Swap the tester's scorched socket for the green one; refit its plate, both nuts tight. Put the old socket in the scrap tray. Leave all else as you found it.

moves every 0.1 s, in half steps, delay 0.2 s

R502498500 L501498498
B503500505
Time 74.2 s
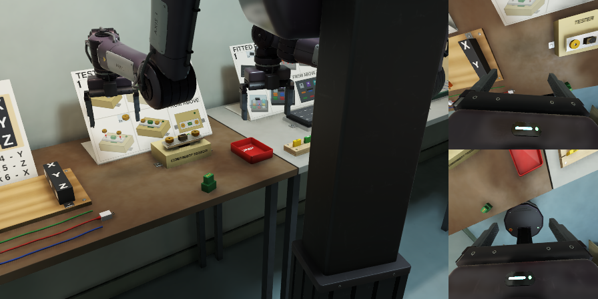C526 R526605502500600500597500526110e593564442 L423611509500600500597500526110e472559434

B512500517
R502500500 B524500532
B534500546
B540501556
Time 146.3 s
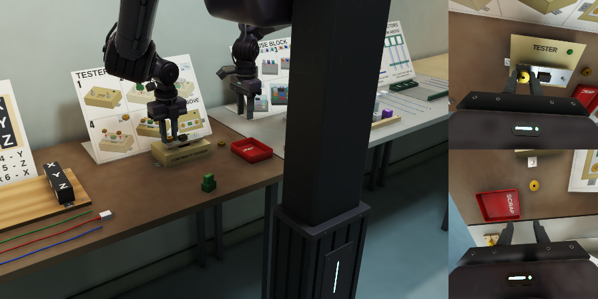C526 R515628563500600500446500584042e583534544 L455637534500600500568500574025e454555453

L500498498500400500500
L499498496500438500500
hold
L499498496500498500500
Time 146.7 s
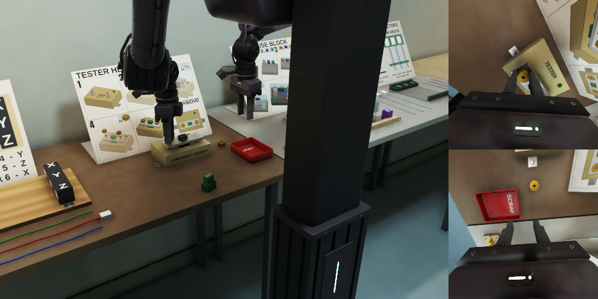C526 R515628563500600500446500584042e583534544 L455637534500600500497500600025e462558449

hold
L499498496500502500510
L499498496500504500508
L499498496500504500500
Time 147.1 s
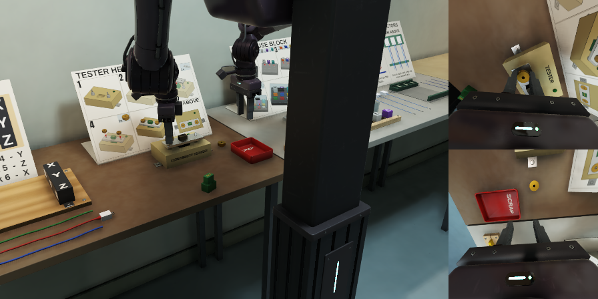C526 R515628563500600500446500584042e583534544 L455637534500600500494500600025e462558449

L499498496502508500500
L500498498502520500500
L501498498500554500500e476488520
L500498500500590500500
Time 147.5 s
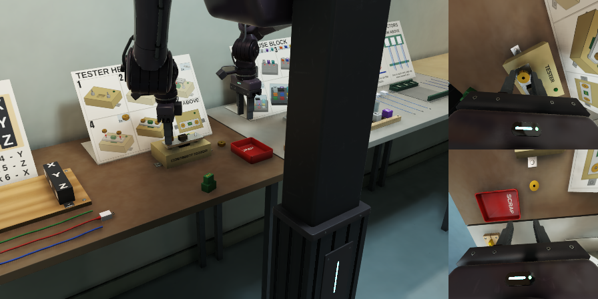C526 R515628563500600500446500584042e583534544 L455637534500600500502500600033e461558449

L498498499500606500500
L499498496500610500500
L499498496500610500500
L499498496500608500500
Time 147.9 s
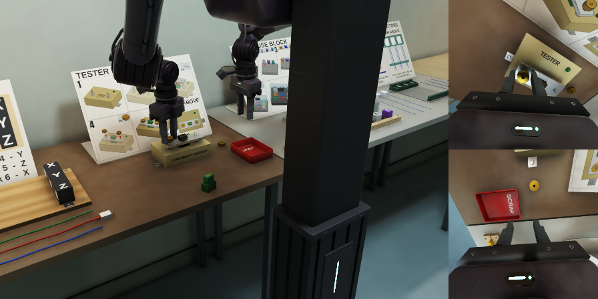C526 R515629563500600500446500584042e583534544 L455637534500600501570500571033e453554453

L500498498500608500500
L501498498498608499500
L500498498498608500500
L499498496500608500500
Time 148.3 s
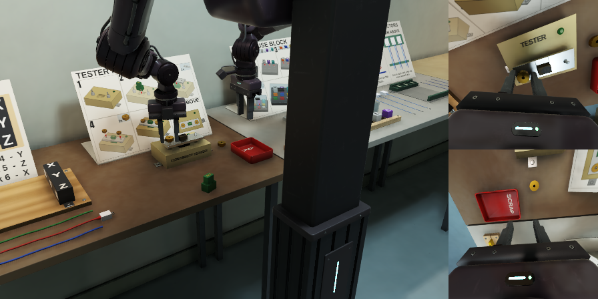C526 R515628563500600500446500584042e583534544 L455637534500600500600500496033e446549459

L499498496500608500500
L501496498500608500500
L499498496500608500500
L499498496500608498500
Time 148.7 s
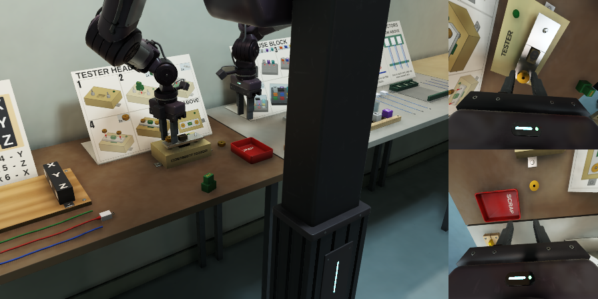C526 R515628563500600500446500584042e583534544 L455637534500600500564500423033e441543463

L500498498500610498500
L501498498502610500500
L501498498502608500500
L501496498500608500500
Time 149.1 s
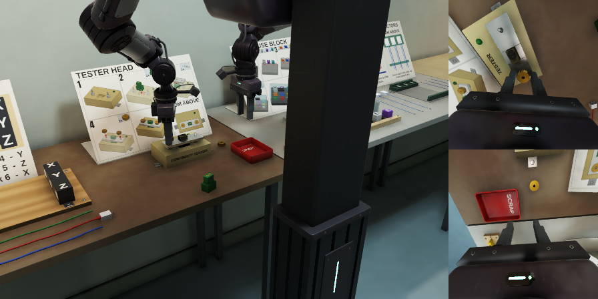C526 R515628563500600500446500584042e583534544 L455637534500600500486500401033e438538467

L500496498500608500500
L499498496500610500500
L500498498500610500500
L501498498502608500500
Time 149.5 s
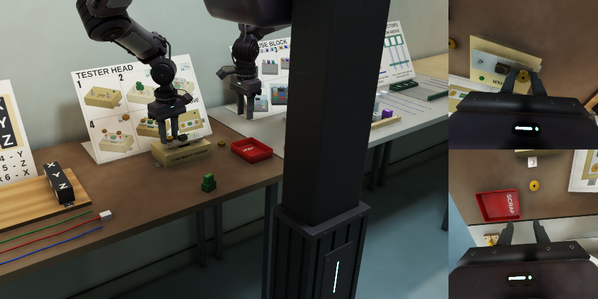C526 R515628563500600500446500584042e583534544 L455637534500600500417500444033e436532471

L501498496502608500500
L499498496500608500500
L500498498500610500500
L500498498500602500500
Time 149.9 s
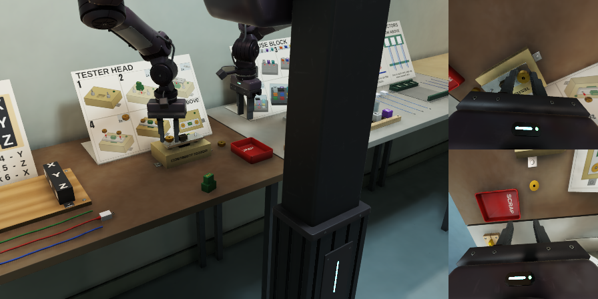C526 R515628563500600500446500584042e583534544 L455637534500600500403500523033e435527475

L499498496500562500500
L499498496500522500500
hold
hold
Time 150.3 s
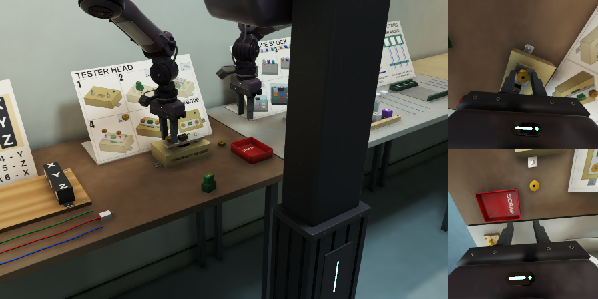C526 R515628563500600500446500584042e583534544 L455637534500600500426500567033e435523477

L500498498500496500482
L501498498500494500500
L501498496500492500500
L499498496500482500500
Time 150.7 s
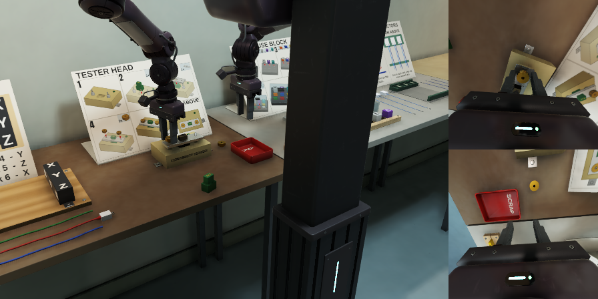C526 R515628563500600500446500584042e583534544 L455637534500600500424500565033e435523478

L499498496500446500500
L499498496502408500500
L499498496502394500500
L499498496500392500500
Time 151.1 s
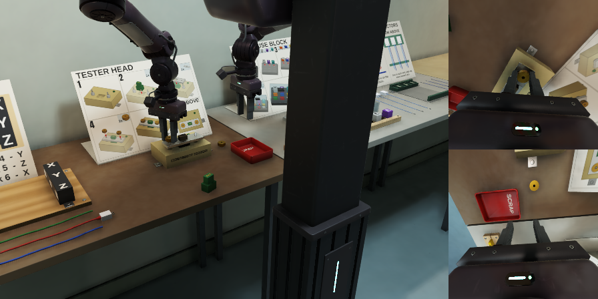C526 R515629563500600500446500584042e583534544 L455637534500600500405500531024e434526475

L501496496500390500500
L501496496500390500500
L501496496500392500500
L501496496500392500500
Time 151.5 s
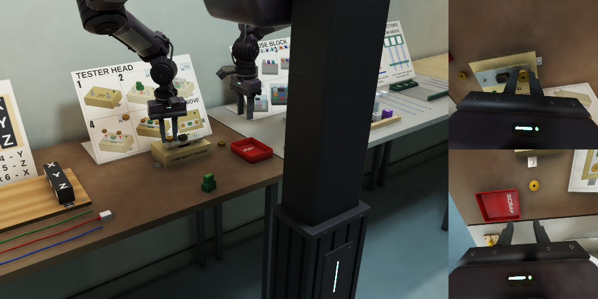C526 R515629563500600500446500584042e583534544 L455637534500600500413500450024e435532471

L501496496500390500500
L501496496500390500500
L501496496500392498500e513516493
L501496498500392500500
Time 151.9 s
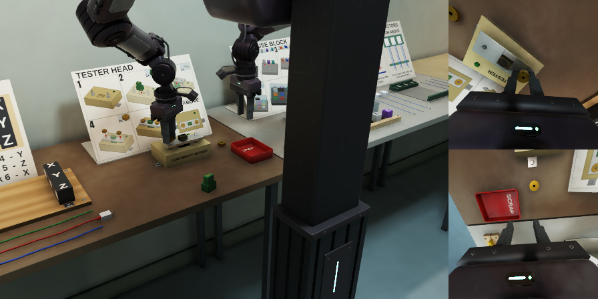C526 R515628563500600500446500584042e583534544 L455637534500600500479500402024e437538467

L501494498500390500500
L501494498500390500500
L501494498500392500500
L501494498502392500500
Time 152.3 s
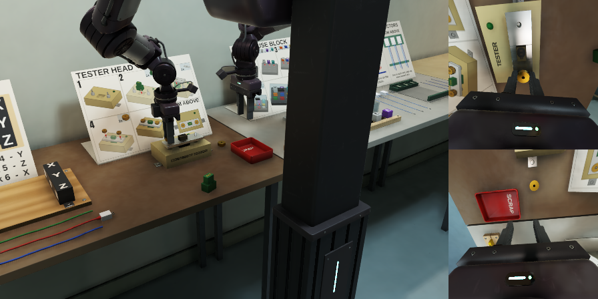C526 R515629563500600500446500584042e583534544 L455637534500600500558500419024e440542464

L501494498502390500500
L501494498500390500500
L501494498500392500500
L500494498502392500500
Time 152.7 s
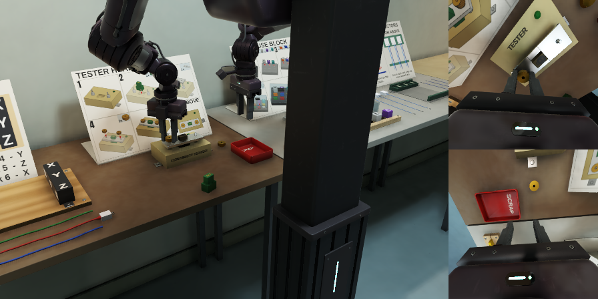C526 R515628563500600500446500584042e583534544 L455637534500600500599500489024e445548459

L500494498502392500500
L500492498500390500500
L500496498500390500500
L500500498500392500500e531518484
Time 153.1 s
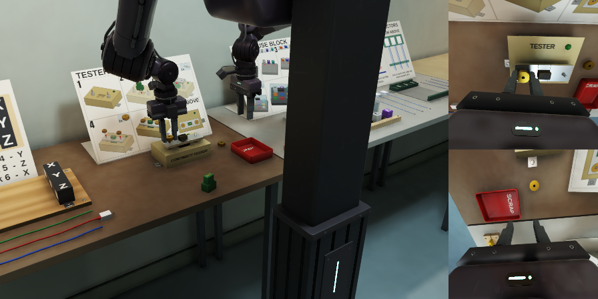C526 R515628563500600500446500584042e583534544 L455636534500600500575500566024e452554454

L499500496500392500500
L501498496500400502500
L501498496500438502500
hold
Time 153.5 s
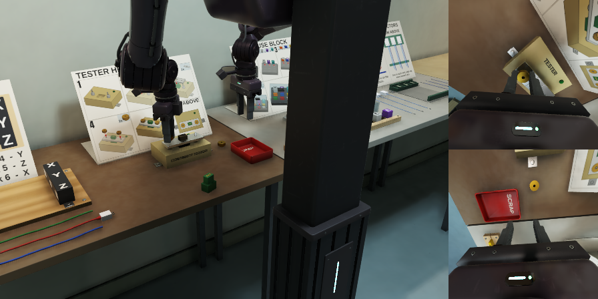C526 R515629563500600500446500584042e583534544 L455636534500600500503500600024e460558450

hold
L497478497
L494460491500506500500
L480468470500536500500
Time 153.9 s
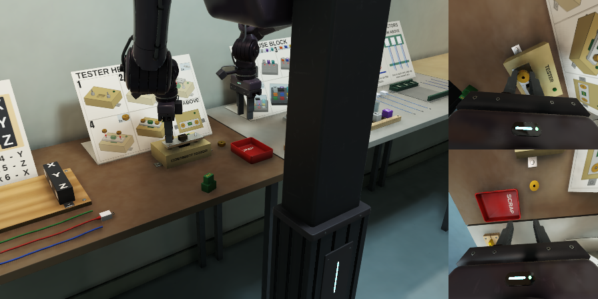C526 R515629563500600500446500584042e583534544 L455634534500600500494500600024e461558449

L466486449500570500500e476502477
L456496439500586498500e465498476
L453500438500588498500e461496477
L459508444500588498500
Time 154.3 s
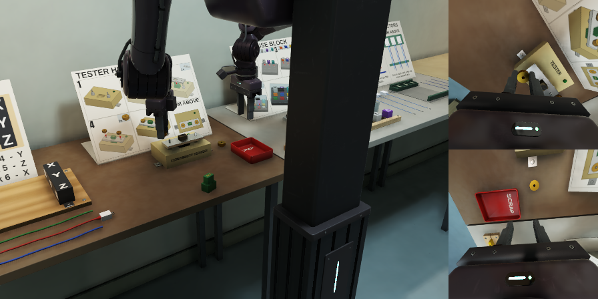C526 R515628563500600500446500584042e583534544 L449630525500600500538500593024e458559442

L467518453498588500500
L478536469500588500500
L490552484500588500500
L496564493500588500500
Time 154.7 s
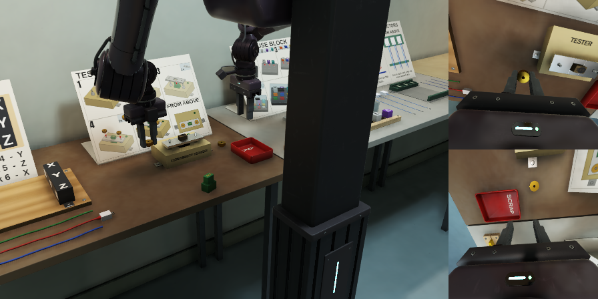C526 R515628563500600500446500584042e583534544 L441635516500600500587500549024e446557437

L499566496500586500500
L500558498502576500500
L500546498502560500500
L500532498502536501500
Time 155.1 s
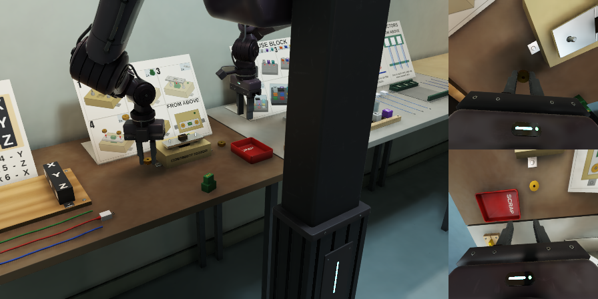C526 R515628563500600500446500584042e583534544 L441649515500600500599499487024e439552442

L501520498
L503510497500502500500
hold
hold
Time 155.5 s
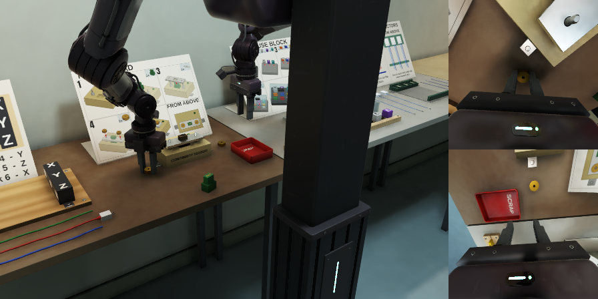C526 R515628563500600500446500584042e583534544 L441654515500600500596500471024e438551444

hold
L500498498500500500500
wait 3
L501498498500500500530
hold
hold
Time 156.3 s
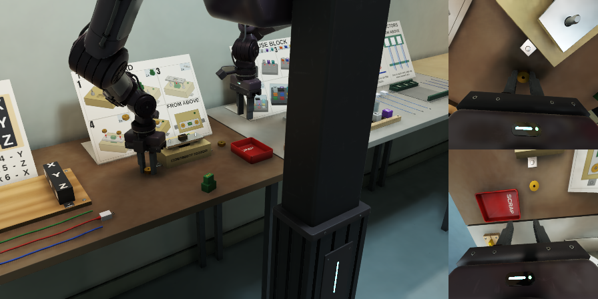C526 R515628563500600500446500584042e583534544 L441654515500600500596500471024e438551444

hold
hold
hold
hold
L501488498
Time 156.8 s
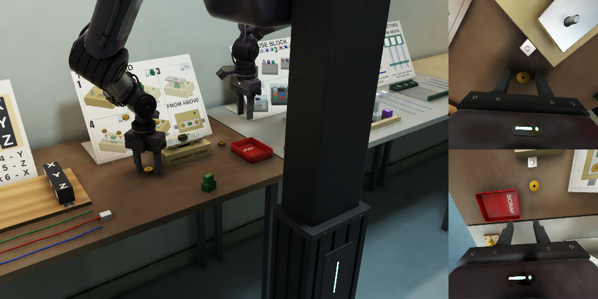C526 R515628563500600500446500584042e583534544 L441654515500600500596500471054e438551444

L501472498
L501450498
L501432496500498500500
L501424498
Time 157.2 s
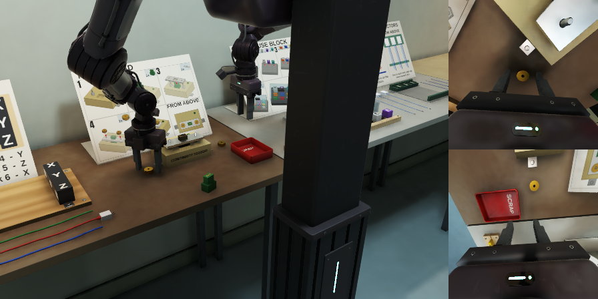C526 R515628563500600500446500584042e583534544 L441650515500600500596500471054e437551442

L503424503
L520440522500516500500
L544462544500538500500
L558482559498550500500
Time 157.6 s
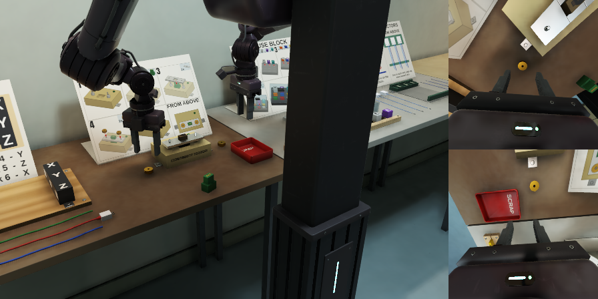C526 R515628563500600500446500584042e583534544 L442634516500600501595500470054e436551441

L564494566498554500500
L567498568500554500500
L564498564500552500500
L550498551500544500500
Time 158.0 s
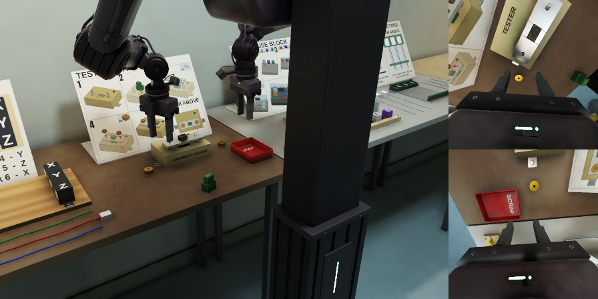C526 R515628563500600500446500584042e583534544 L454631529500600500577500437054e441547458

L536498536502532500500
L519498518502518500500
hold
hold
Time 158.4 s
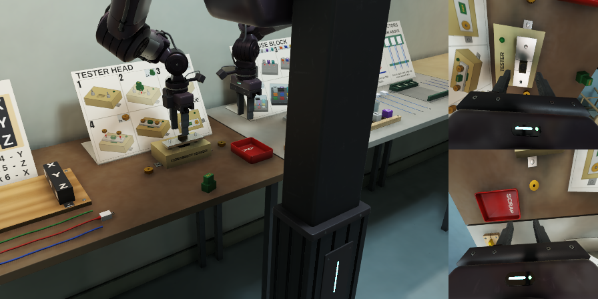C526 R515629563500600500446500584042e583534544 L465631540500600500555500417054e447543468

L501498496
hold
hold
hold
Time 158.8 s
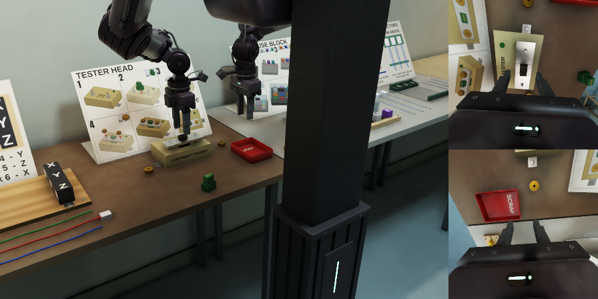C526 R515628563500600500446500584042e583534544 L465631541500600500555500416054e447543468

hold
hold
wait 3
L499512496
L499526496
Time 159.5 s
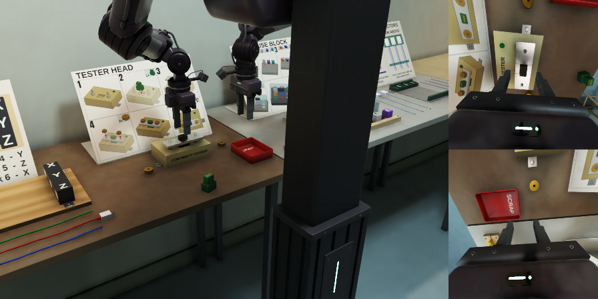C526 R515628563500600500446500584042e583534544 L465631541500600500555500416054e447543468

L500534498
L500536498
L499534496
L501528496
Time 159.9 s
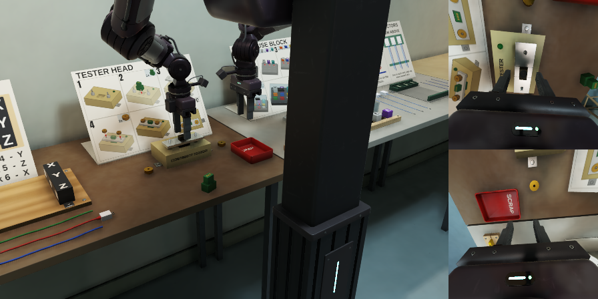C526 R515628563500600500446500584042e583534544 L465637541500600500555500416054e449543469

L501514496
L499502496
hold
hold
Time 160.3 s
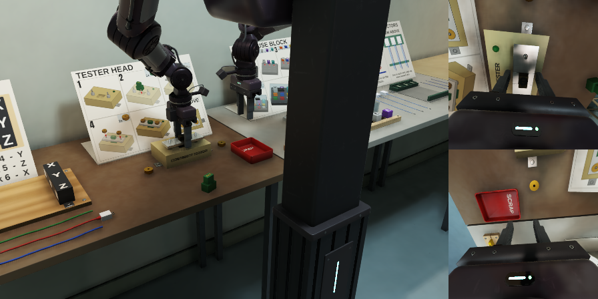C526 R515628563500600500446500584042e583534544 L465642541500600500555500416054e451543470

L499498496500500500477
hold
hold
hold
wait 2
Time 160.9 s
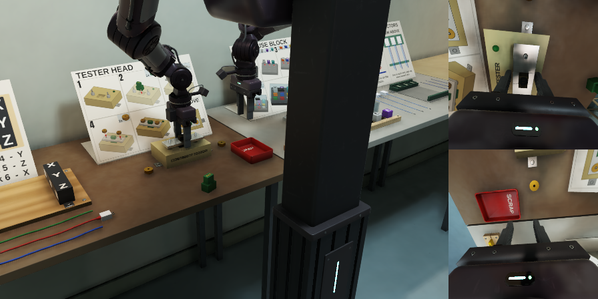C526 R515628563500600500446500584042e583534544 L465643541500600500555500416042e451543470

L500490498
L500478498
L499468496
L499464496
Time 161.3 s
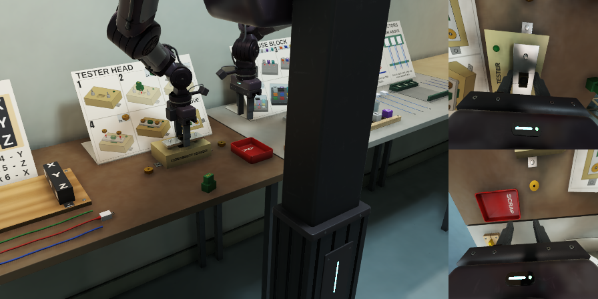C526 R515628563500600500446500584042e583534544 L465641541500600500555500416041e450543470

R490498492 L494458491
R474500486 L483450484
R448500476 L464458466
R425500463 L440478443
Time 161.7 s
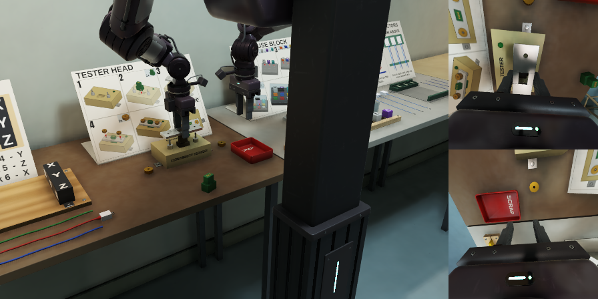C526 R513629562500600500446500584042e581535544 L463632539500600500555500416041e446543466

R409502457 L424494429
R404502456 L421498425
R406502456 L424498427
R409502457 L426498428
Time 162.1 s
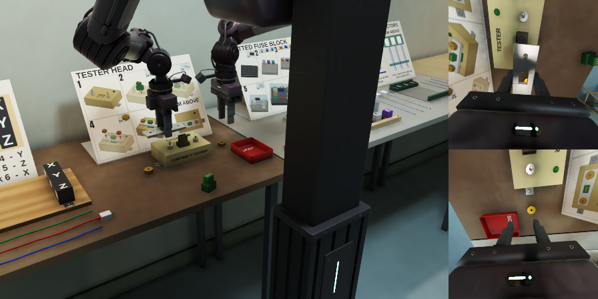C526 R494630554500600500446500584042e564539542 L448629526500600500555500416041e434545452

R409502459 L426496428
R409502459 L426496430
R423502464 L437496440
R444500473 L453498454
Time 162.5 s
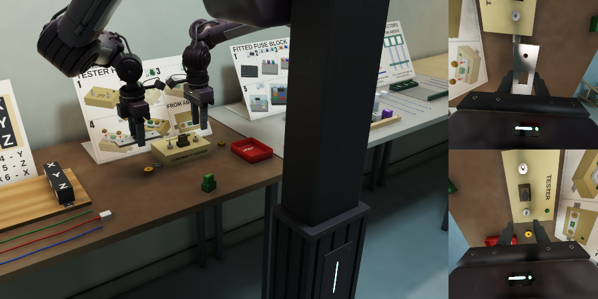C526 R473631544501600500446500584042e544539536 L431628510500600500555500416041e425543437

R469498483 L473498474
R490498494 L493498489
L502496500
hold
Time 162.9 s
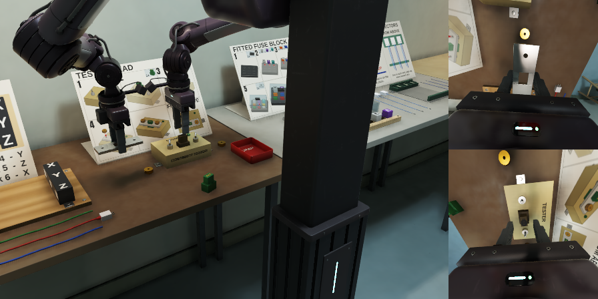C526 R464631540501600500446500584042e536538532 L424629503500600500555500416041e421541431

hold
hold
hold
hold
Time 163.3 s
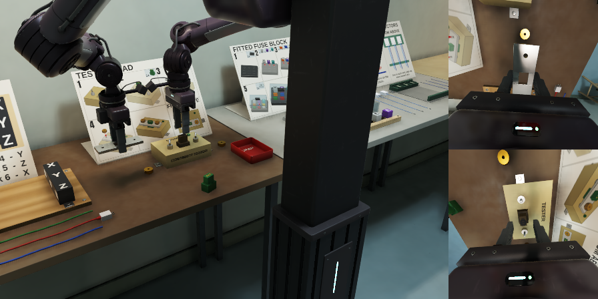C526 R465631541500600500446500584042e536538532 L424628504500600500555500416041e421541431

hold
hold
hold
hold
